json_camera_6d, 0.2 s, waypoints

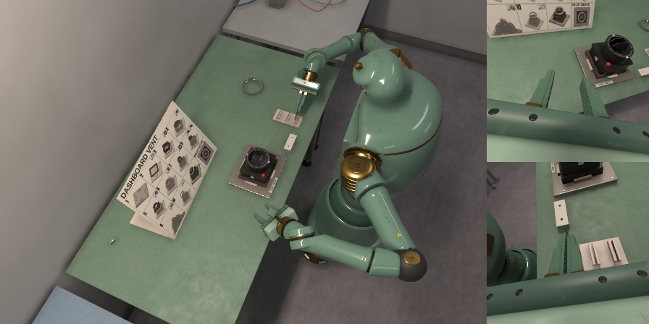R 228 -221 1624, -30 94 17, -92 -33 23, 1. L 64 166 1301, -51 -25 82, 75 -59 29, 40. Base. Camera 1406, -4 -49 -87
{"right": {"position": [0.228, -0.221, 1.624], "rotation": [-0.272, 0.083, -0.959, -0.915, -0.330, 0.231], "gripper": 0.001}, "left": {"position": [0.064, 0.166, 1.301], "rotation": [-0.415, -0.764, -0.494, 0.753, -0.593, 0.286], "gripper": 0.040}, "base": [0.000, 0.000, 0.000]}

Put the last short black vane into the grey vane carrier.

{"right": {"position": [0.222, -0.225, 1.600], "rotation": [-0.271, 0.083, -0.959, -0.915, -0.330, 0.230], "gripper": 0.000}, "left": {"position": [0.064, 0.166, 1.301], "rotation": [-0.415, -0.764, -0.494, 0.753, -0.593, 0.286], "gripper": 0.040}, "base": [0.000, 0.000, 0.000]}
